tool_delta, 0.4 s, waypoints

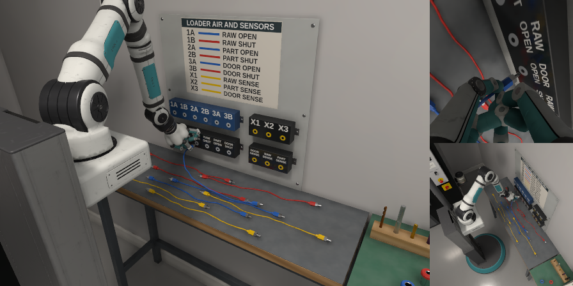R -138 644 1215, 37 80 47, 90 -19 -39, 14, tips 0 -9 145, -13 4 120, 15 22 108, -6 7 148, 20 7 92. Base. Camera 1646, -2 46 89, 100 4 0

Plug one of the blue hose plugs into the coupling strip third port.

R502501501502500499486t500507495i499500498m500500500r505487492l500500501 B500500500
